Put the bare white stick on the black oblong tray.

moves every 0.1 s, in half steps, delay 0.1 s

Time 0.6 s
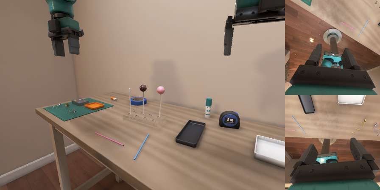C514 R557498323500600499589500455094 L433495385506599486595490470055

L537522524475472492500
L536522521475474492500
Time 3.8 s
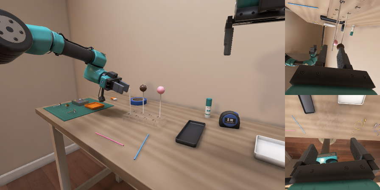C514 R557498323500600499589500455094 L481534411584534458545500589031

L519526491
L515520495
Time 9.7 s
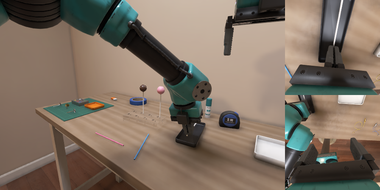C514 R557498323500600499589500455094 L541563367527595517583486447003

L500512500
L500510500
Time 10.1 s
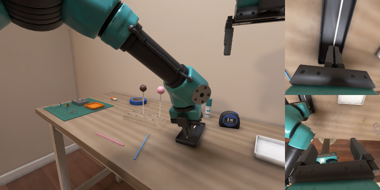C514 R557498323500600499589500455094 L541565367527595517583486447003

L500508500
L500508500
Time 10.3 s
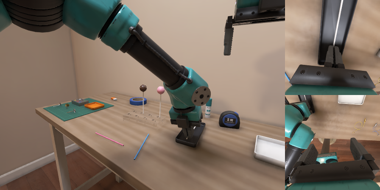C514 R557498323500600499589500455094 L541566367527595517583486447003

L500508500
L500506500
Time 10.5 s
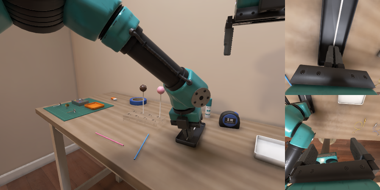C514 R557498323500600499589500455094 L541567367527595517583486447003

L500506500
L500508500
L500500500
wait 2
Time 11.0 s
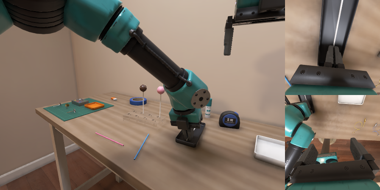C514 R557498323500600499589500455094 L541567367527595517583486447003

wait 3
L500498500
L500496500500500500511
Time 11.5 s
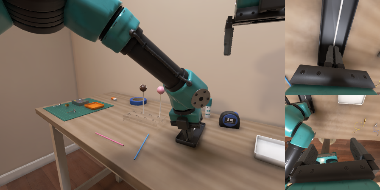C514 R557498323500600499589500455094 L541567367527595517583486447003

hold
hold
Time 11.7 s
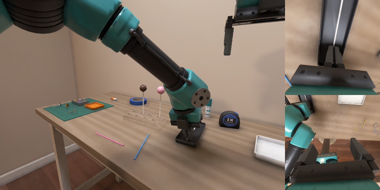C514 R557498323500600499589500455094 L541567367527595517583486447008

hold
L500498500500500500506
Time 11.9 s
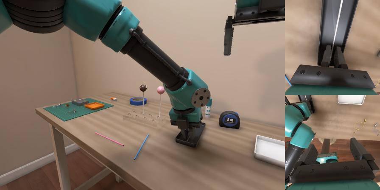C514 R557498323500600499589500455094 L541567367527595517583486447014

L500484500
L500468500500500500540
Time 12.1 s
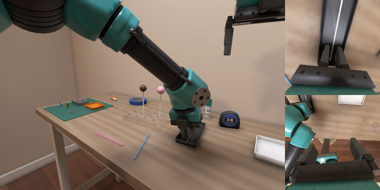C514 R557498323500600499589500455094 L541566367527595517583486447020

L495450497500500500540
L489438491500500500540
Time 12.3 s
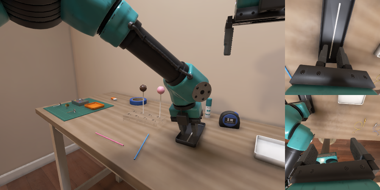C514 R557498323500600499589500455094 L541562367527595517583486447033

L483440485500500500540
L479454485500500500540
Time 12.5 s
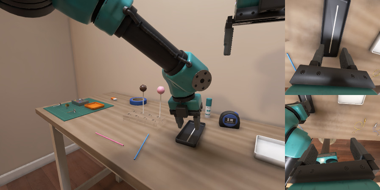C514 R557498323500600499589500455094 L540555366527595517583486447051

L485474491499500502539
hold
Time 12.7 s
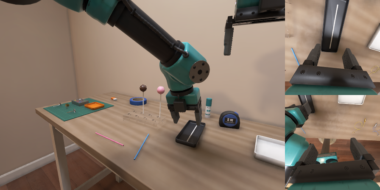C514 R557498323500600499589500455094 L537550364527595517583486447069

hold
hold
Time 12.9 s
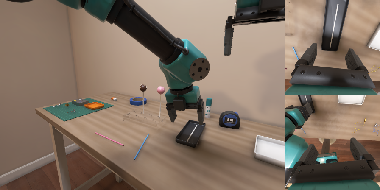C514 R557498323500600499589500455094 L537550364526595517583486447087

hold
hold
